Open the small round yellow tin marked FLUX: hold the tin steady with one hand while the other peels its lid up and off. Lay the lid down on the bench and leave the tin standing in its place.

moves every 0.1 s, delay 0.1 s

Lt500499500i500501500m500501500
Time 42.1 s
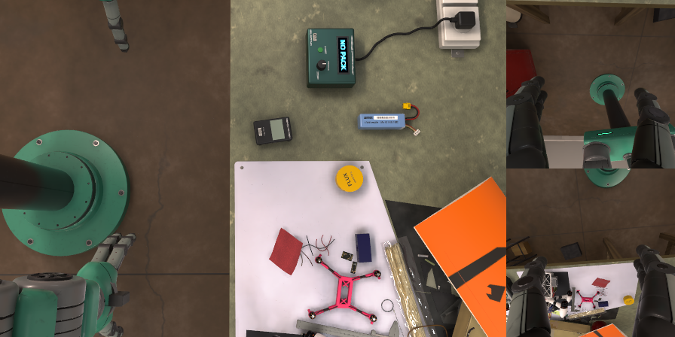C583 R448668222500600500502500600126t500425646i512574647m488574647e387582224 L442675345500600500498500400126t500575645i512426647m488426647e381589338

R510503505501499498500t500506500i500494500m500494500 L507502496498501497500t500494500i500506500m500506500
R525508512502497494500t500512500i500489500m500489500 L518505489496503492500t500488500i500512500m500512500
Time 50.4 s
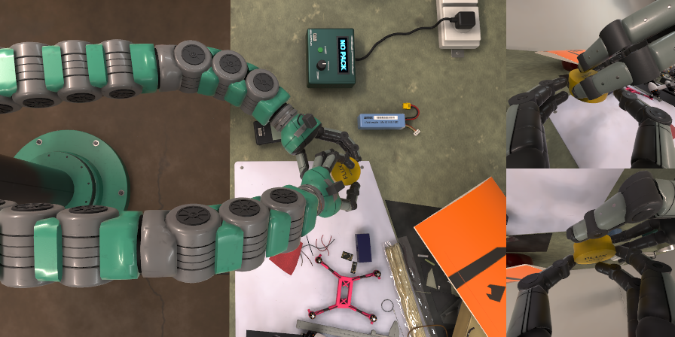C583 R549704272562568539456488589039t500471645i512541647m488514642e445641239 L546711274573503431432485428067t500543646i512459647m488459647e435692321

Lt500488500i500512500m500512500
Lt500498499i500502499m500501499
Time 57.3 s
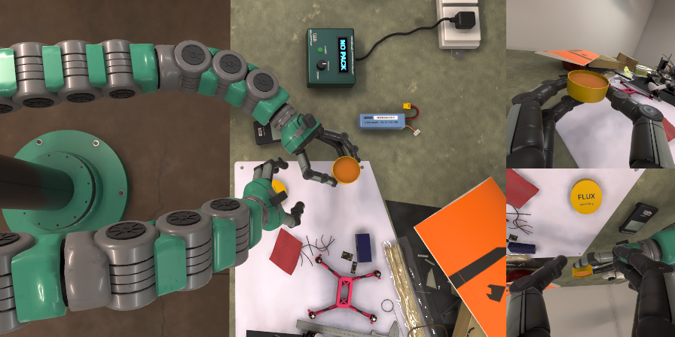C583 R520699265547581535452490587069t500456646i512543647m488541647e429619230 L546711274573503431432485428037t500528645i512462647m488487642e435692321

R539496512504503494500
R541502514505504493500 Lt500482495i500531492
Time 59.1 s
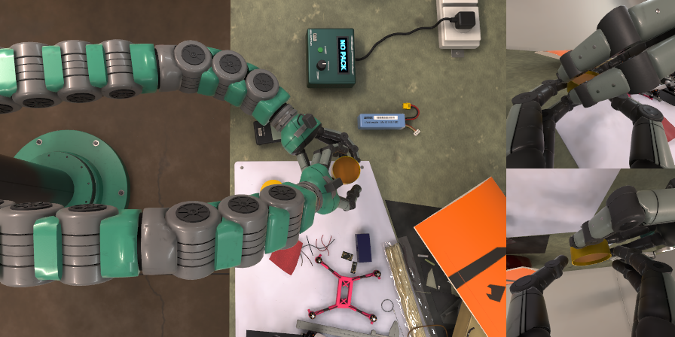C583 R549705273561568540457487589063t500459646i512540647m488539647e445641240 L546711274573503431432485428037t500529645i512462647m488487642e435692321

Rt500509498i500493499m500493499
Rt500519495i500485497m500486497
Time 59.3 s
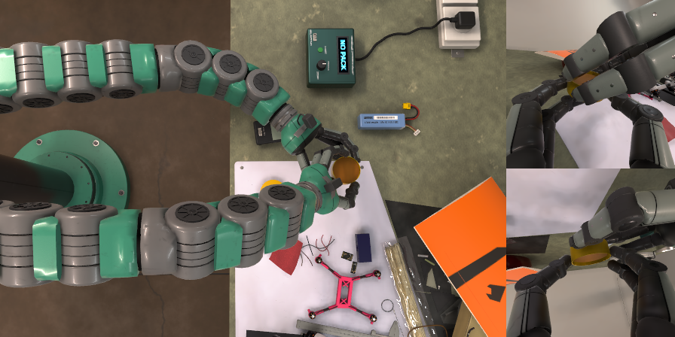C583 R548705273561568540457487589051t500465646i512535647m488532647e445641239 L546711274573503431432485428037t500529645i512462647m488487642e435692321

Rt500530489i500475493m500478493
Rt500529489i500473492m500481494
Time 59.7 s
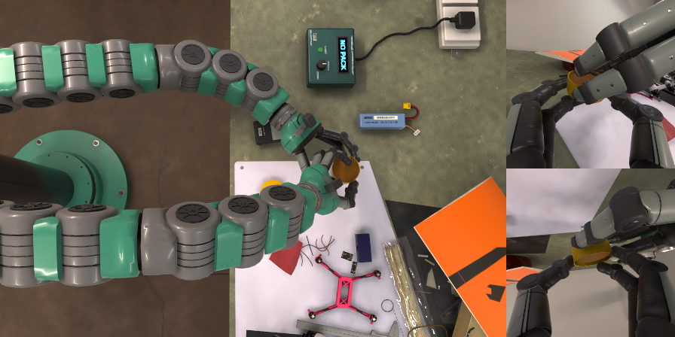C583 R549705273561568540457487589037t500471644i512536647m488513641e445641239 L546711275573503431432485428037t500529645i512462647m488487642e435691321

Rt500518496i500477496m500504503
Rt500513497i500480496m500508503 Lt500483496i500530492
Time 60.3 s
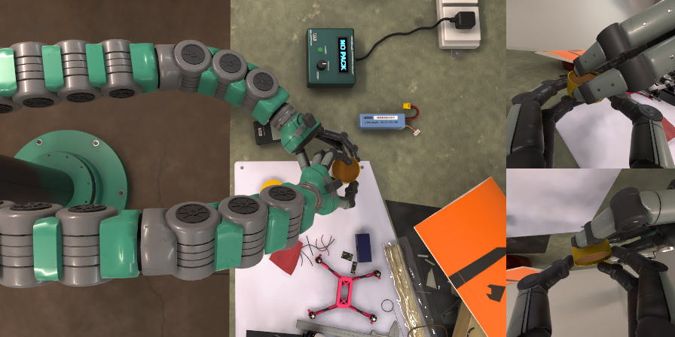C583 R549705273561568540456487589041t500469645i512536647m488518644e445641239 L546711275573503431432485428037t500529645i512462647m488487642e435692321

Lt500501500i500499500m500498500
Rt500509498 Lt500502500i500499500m500497500
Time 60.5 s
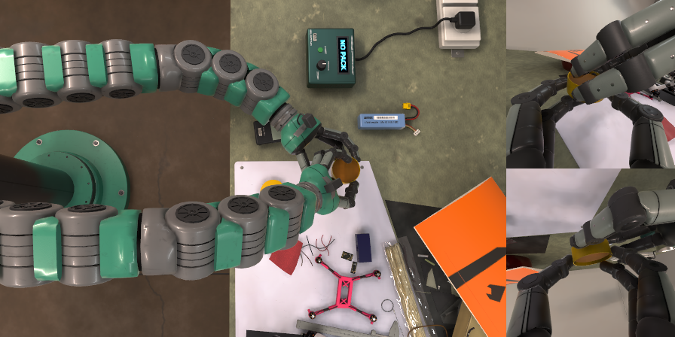C583 R548705273561568540457487589043t500468646i512535647m488521645e445641239 L546711274573503431432485428039t500530645i512461647m488487642e435692321

Lt500502500i500499500m500497500
Rt500511497i500485497m500499499 Lt500506500i500495500m500491501
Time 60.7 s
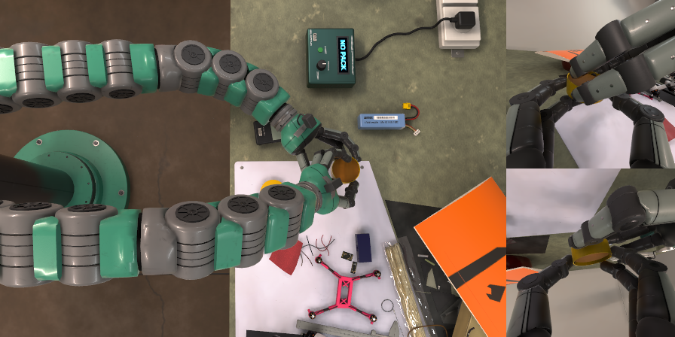C583 R548705273561568540457487589043t500468646i512535647m488521645e445641239 L546711274573503431432485428041t500531645i512459647m488485642e435692321

Lt500508500i500492500m500481503
Ri500484497m500499500 Li500494500m500480504
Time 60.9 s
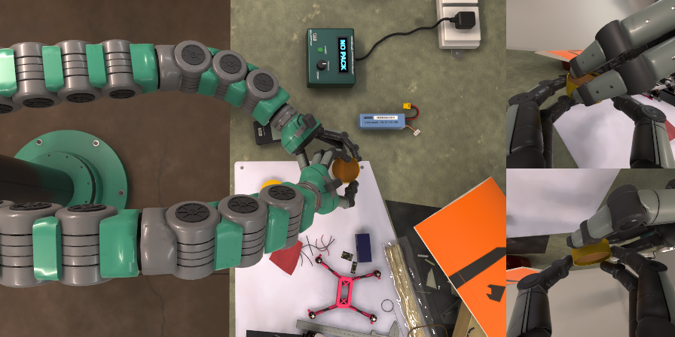C583 R548705273561568540457487589042t500469645i512535647m488521645e445641240 L546711274573503431432485428048t500534645i512457647m488481643e435692320

Rt500512497i500483497 Lt500505501i500499500m500485503
Rt500513497m500499500 L499500501t500504501i500501500m500491501
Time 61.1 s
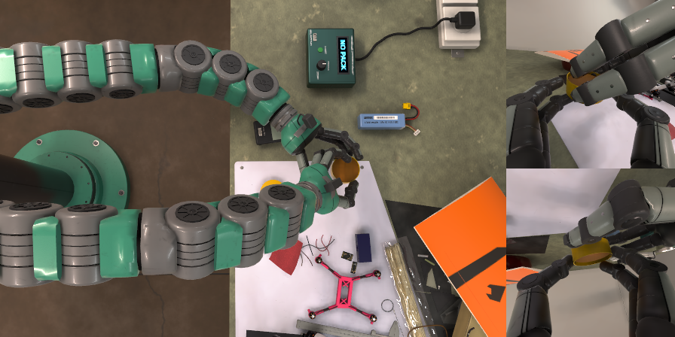C583 R548705273561568540457487589042t500469645i512535647m488520645e445641240 L546711274573503431432485428061t500538645i512453647m488467646e435692321

L494500506t500506500i500498499m500491500
R501501499t500512498 L488501512i500499500
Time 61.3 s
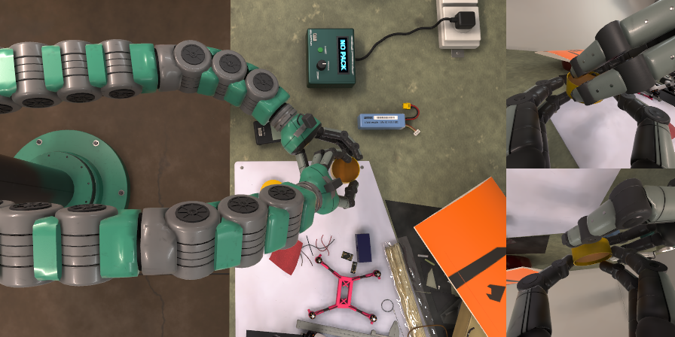C583 R548705273561568540457487589042t500469645i512536647m488520645e445641239 L546711274573503431432485428066t500541646i512453647m488462647e435692321

R508508497t500511498i500485497 L483501518i500500499
R514516496500500501500t500510498m500501500 L481499519i500503500
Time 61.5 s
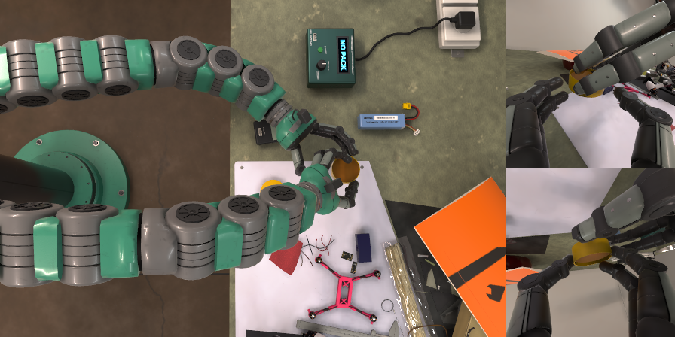C583 R549705273561568540456487589041t500469645i512536647m488520645e445641239 L543711277573503431432485428072t500544645i512452647m488458646e433690322

R516524495t500509498 L479496520i500504500
R513525496500501501500i500486498 L477492521m500499500
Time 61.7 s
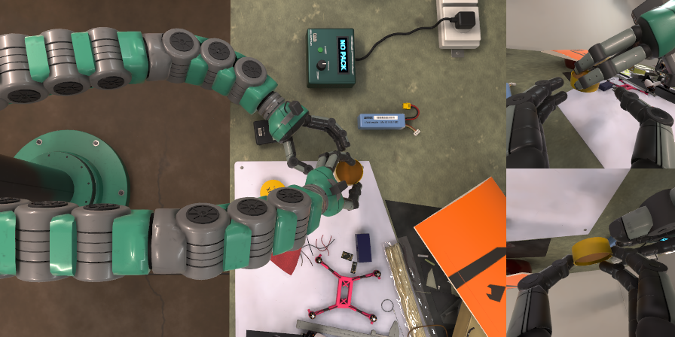C583 R552709272560569540457487589042t500469646i512536647m488520645e448646240 L539711282573503432433485427072t500545645i512454646m488457646e430686324

R509528497m500501500 L476491524
R505525498i500484497 L475489524
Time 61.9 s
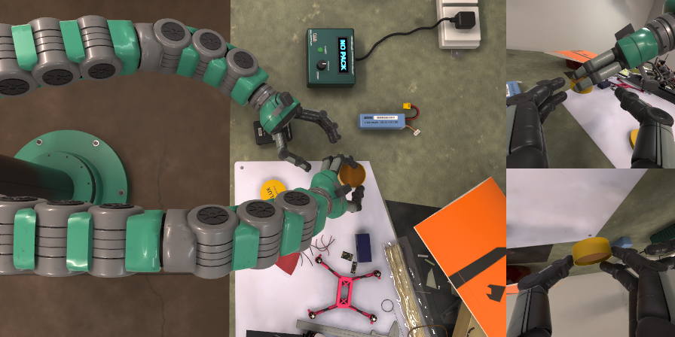C583 R554715272560570540457486589042t500469646i512536647m488521645e450652240 L534709286573502432433485427072t500545645i512456647m488457646e427682327

R502522499 L477489523e484475529
R501518500 L479489520e488475532
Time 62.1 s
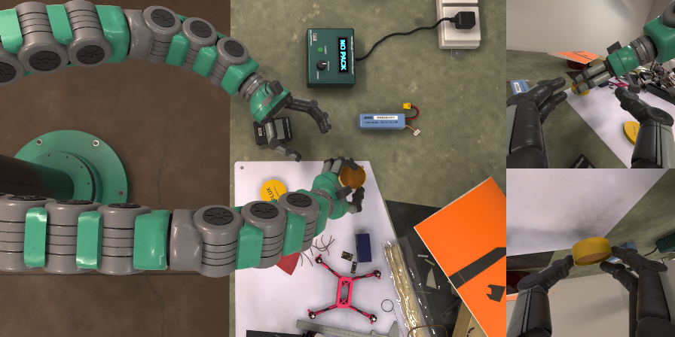C583 R555720271560570540457486589042t500469646i512536647m488521645e452656241 L529707291573502432433485427071t500545645i512456647m488456646e423677332

R500514500t500510498i500483497m500499500 L485492516e493479528
R500511499 L490493510e496485520
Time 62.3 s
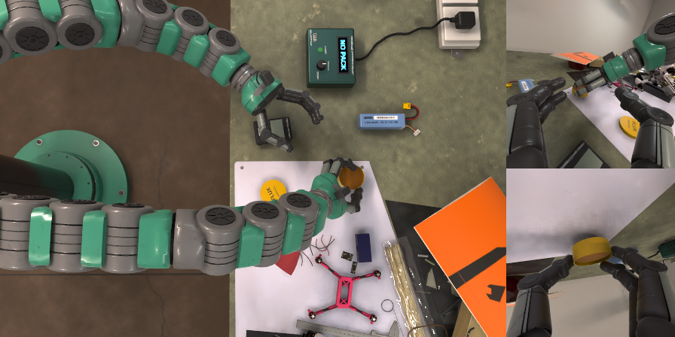C583 R556723271560570540457486589042t500469646i512536647m488521645e453659241 L525705295573502432433485427071t500545645i512456647m488456646e420672338

R500507500 L495497505e499492511
R500504500
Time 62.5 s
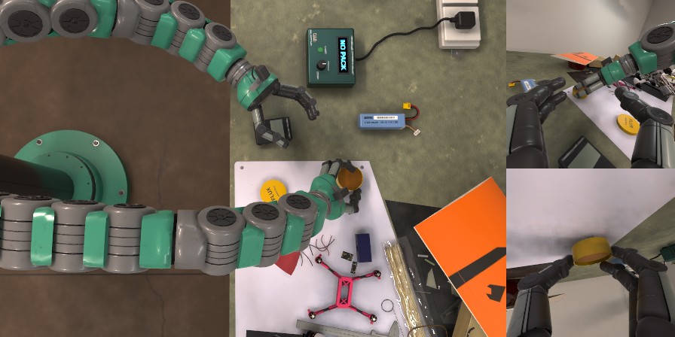C583 R556726271560570540457486589042t500469646i512536647m488521645e453660241 L523704296573502432433485427071t500545645i512456647m488456646e418669342

Ri500485497m500501500
hold
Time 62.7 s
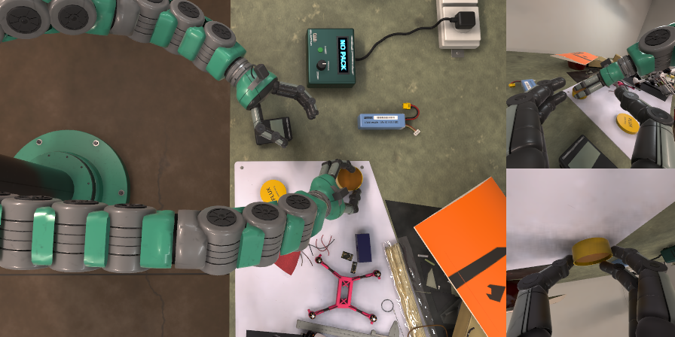C583 R556726271560570540457486589042t500469646i512536647m488520645e453661241 L523704297573503432433485428071t500545645i512456647m488456646e418668343

hold
Rt500507498i500489498
Rt500502500i500496500
Rt500499500i500501500
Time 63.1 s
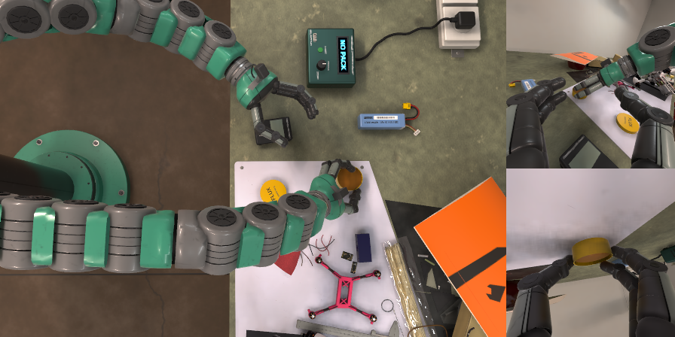C583 R555726271560570540457486589042t500469646i512536647m488521645e453661241 L523704297573503431432485428071t500545645i512456647m488456646e418668344

Rt500499500i500501500m500501500
R501500500t500499500i500502500m500502500 L500500500
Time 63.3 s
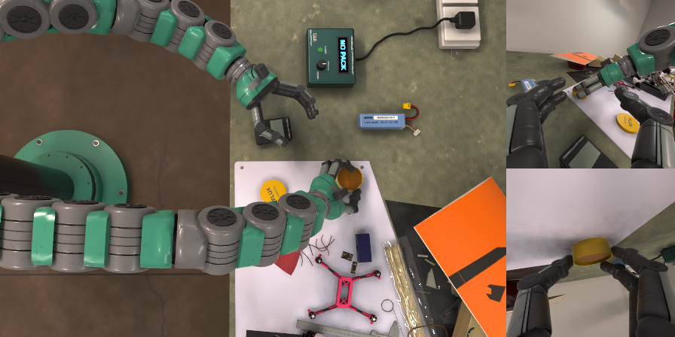C583 R555726271560570540457486589044t500468646i512537647m488521645e453661241 L523704297573503431432485428071t500545645i512456647m488456646e418668344

Rt500498500i500502500m500503500
R500500500t500494500i500506500m500508501
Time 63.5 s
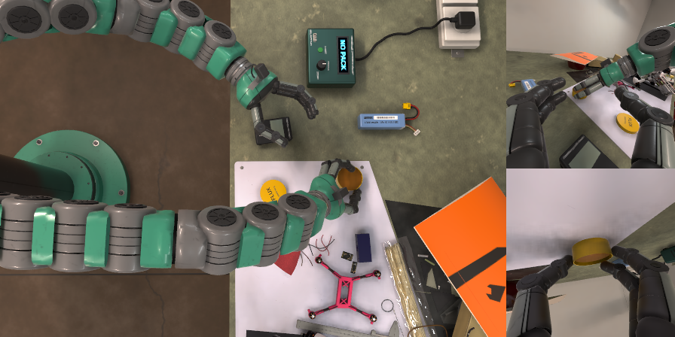C583 R556726271560570540457486589046t500467646i512538647m488522645e453661241 L523704297573503431432485428071t500545645i512456647m488456646e418668344

Rt500493500i500506500m500514502
Ri500504500m500513502
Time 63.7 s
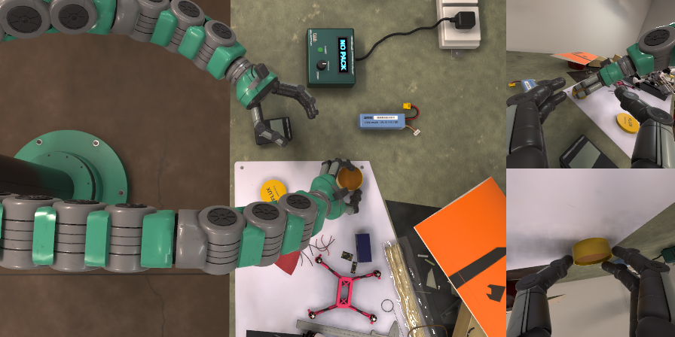C583 R556726271560570539457486589050t500465646i512540647m488525645e453661241 L523704297573503431432485428071t500545645i512456647m488456646e418668344

Ri500500499m500509501
R500499500t500498500m500506500
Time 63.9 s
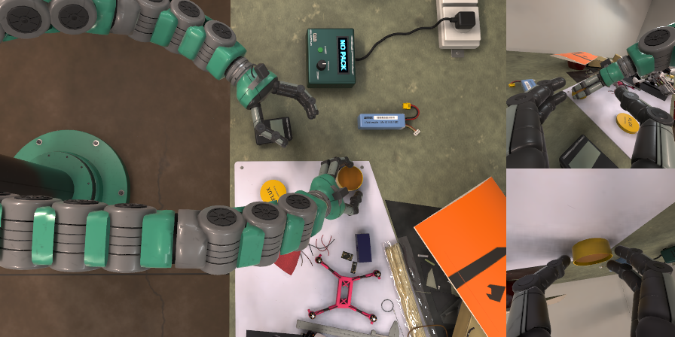C583 R556726271560570539457486589061t500461646i512543647m488534647e453661241 L523704297573503431432485428071t500545645i512456647m488456646e418668344

R498492499t500493500i500505500m500509500
R496484497i500504500m500508500
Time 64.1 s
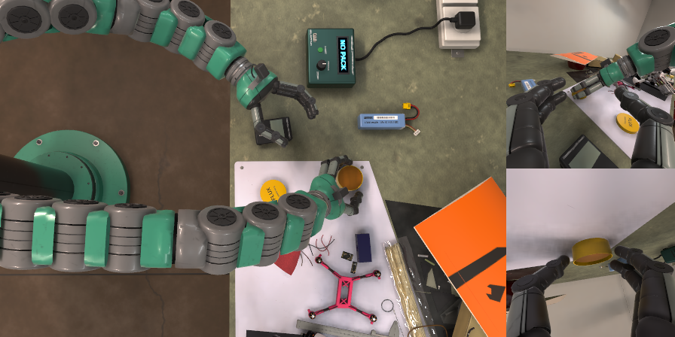C583 R556726271560570539457486589063t500460646i512542647m488538647e453661241 L523704297573503431432485428071t500545645i512456647m488456646e418668344

R494475495m500506500
R491471493
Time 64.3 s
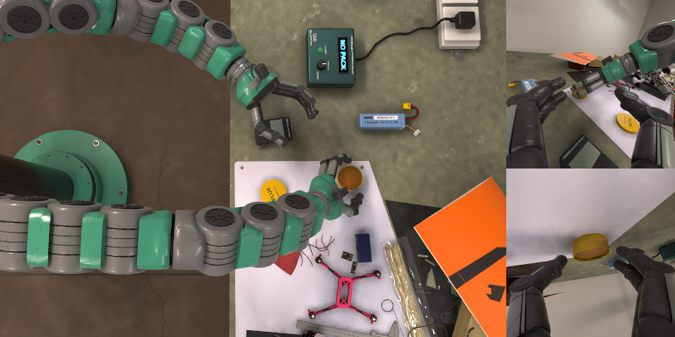C583 R555723271560569539457486589072t500455646i512546647m488543647e452658240 L523704297573503431432485428071t500545645i512456647m488456646e418668344

R487466491
R484463490
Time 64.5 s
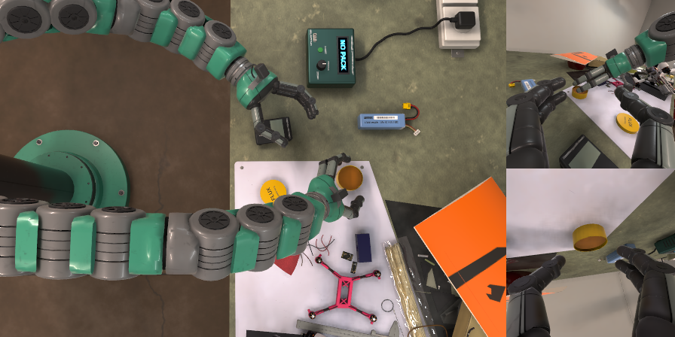C583 R553717269560569539457486589075t500453646i512546647m488545647e450652239 L523704297573503431432485428071t500545645i512456647m488456646e418668344

R484465489
R486467490
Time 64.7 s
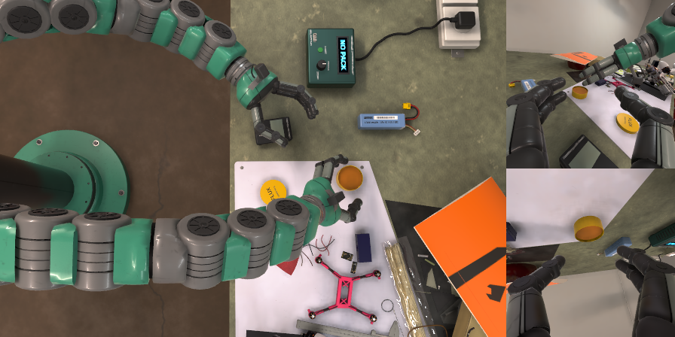C583 R550710267561569539458486590075t500453646i512546647m488546647e447645236 L523704297573503431432485428071t500545645i512456647m488456646e418668344

R488478493
R492484495
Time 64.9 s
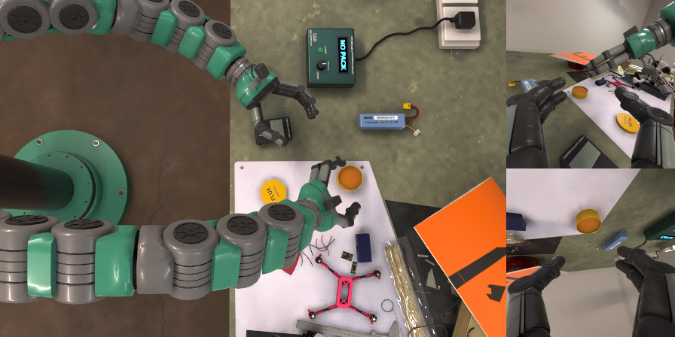C583 R547703265561569539458486590075t500453646i512546647m488546647e443638234 L523704297573503431432485428071t500545645i512456647m488456646e418668344

R497492497
hold
